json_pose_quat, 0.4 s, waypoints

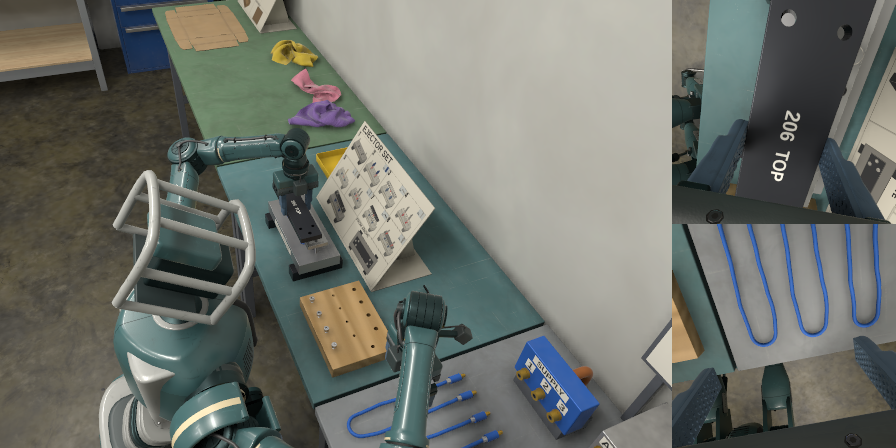R 384 -251 247, 0 0 -100, 0 -100 0, 110. L 391 366 166, 0 0 -100, 100 -1 0, 58. Base. Camera 15 -673 1140, 32 66 -68, 92 -39 5
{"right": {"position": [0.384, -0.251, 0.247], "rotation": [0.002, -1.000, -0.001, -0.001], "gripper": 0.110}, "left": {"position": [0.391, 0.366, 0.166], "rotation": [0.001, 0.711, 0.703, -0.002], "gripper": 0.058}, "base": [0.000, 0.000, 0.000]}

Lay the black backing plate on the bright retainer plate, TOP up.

{"left": {"position": [0.417, 0.381, 0.161], "rotation": [0.002, 0.711, 0.703, 0.000], "gripper": 0.048}}
